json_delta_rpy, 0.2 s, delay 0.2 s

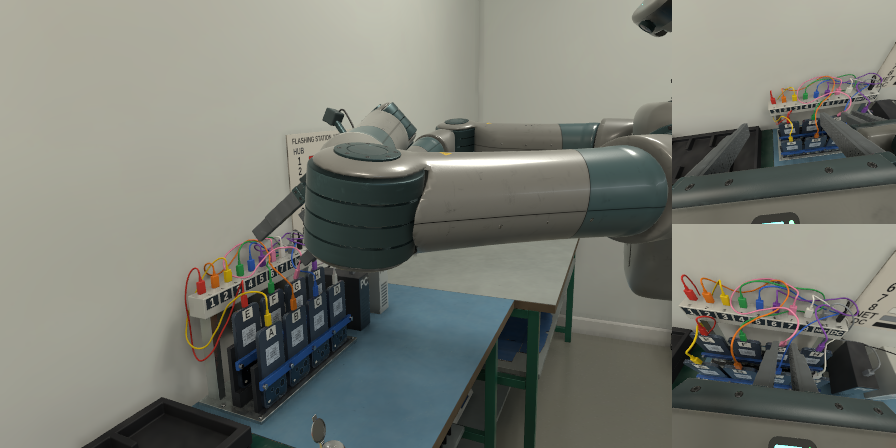R 743 70 264, 76 -1 -65, 0 -100 0, 20. L 667 256 385, 80 -1 -60, 0 -100 0, 128. Base. Camera 151 959 566, 49 -84 -21, -87 -49 -5

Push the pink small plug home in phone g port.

{}
